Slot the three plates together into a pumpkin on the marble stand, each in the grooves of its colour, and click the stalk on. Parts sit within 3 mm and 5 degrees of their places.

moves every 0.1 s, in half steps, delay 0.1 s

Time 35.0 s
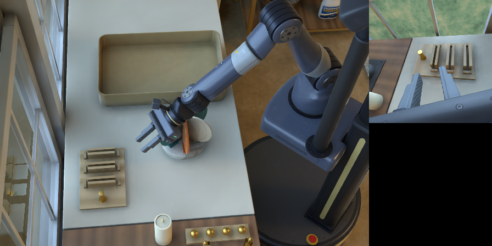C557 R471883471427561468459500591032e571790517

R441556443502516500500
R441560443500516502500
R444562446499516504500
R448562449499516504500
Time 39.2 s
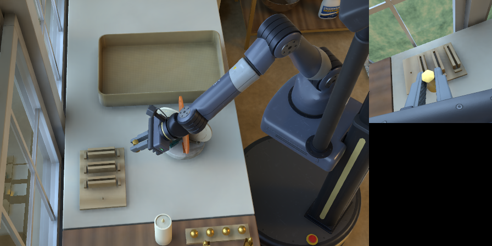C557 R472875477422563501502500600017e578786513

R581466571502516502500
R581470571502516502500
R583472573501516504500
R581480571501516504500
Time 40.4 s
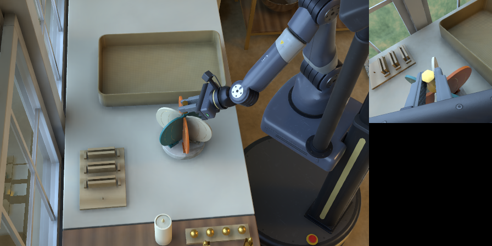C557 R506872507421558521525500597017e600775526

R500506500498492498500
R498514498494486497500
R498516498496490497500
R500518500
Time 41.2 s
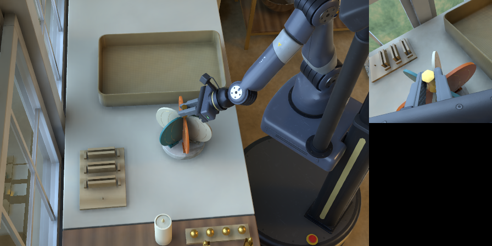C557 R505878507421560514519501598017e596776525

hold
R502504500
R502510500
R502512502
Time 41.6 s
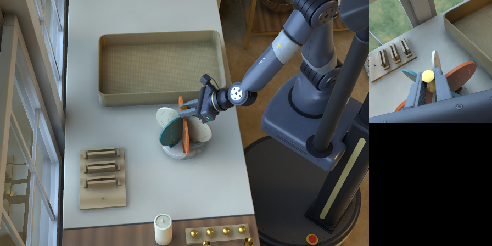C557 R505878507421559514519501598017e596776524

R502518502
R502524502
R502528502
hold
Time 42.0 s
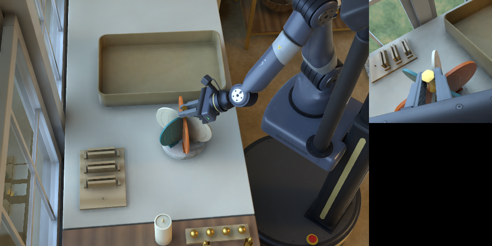C557 R505878506420558514518501598017e595776524

hold
R501516504
R501508504
R499504504
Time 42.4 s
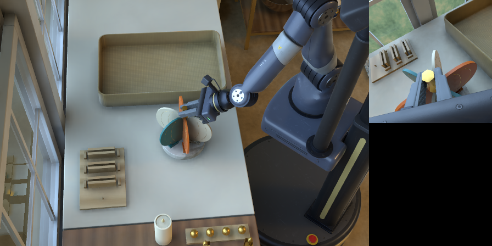C557 R505878506420558514518501598017e596776524

R501502504499500496515
R502500502
R502500502
hold
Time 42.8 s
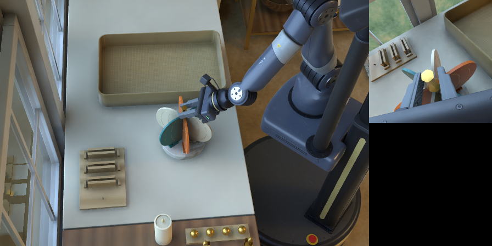C557 R505878507421560514518501598032e596776525

R502498502500500500518
R508488499
R516476499
R525466496
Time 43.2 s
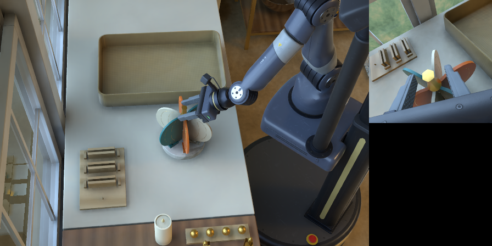C557 R507876506421560514518501598050e599775526

R529460497
R533454495
R536448494
R538444494
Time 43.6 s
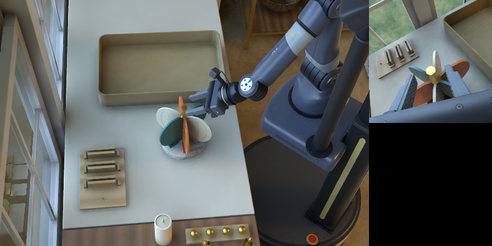C557 R514866505421560514518501598050e610772532

R539444495
R539444495
R538444494
R527456496
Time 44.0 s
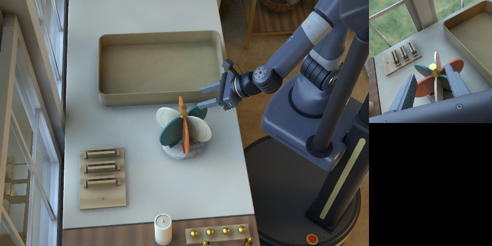C557 R523853504421560514518501598050e623771540

R519472497
R508486499
hold
hold
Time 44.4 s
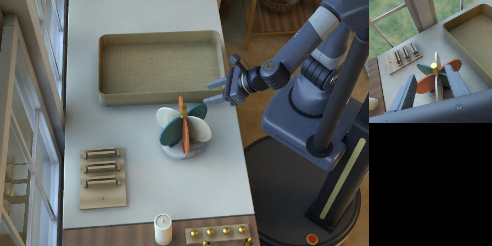C557 R525849503421560514518501598050e626771543

R502500502
hold
hold
hold
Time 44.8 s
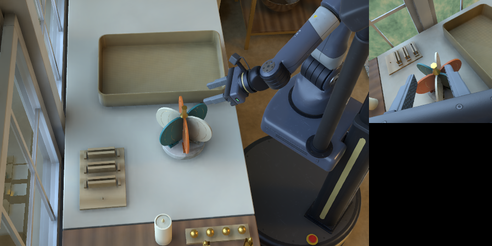C557 R525850503421560514518501598050e626771543

hold
hold
hold
hold
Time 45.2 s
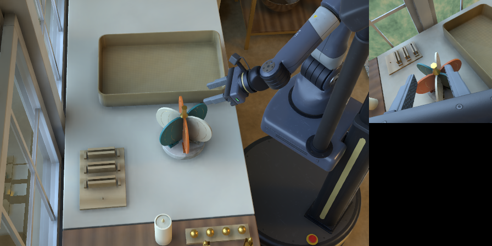C557 R525850503421560514518501598050e626771543

done
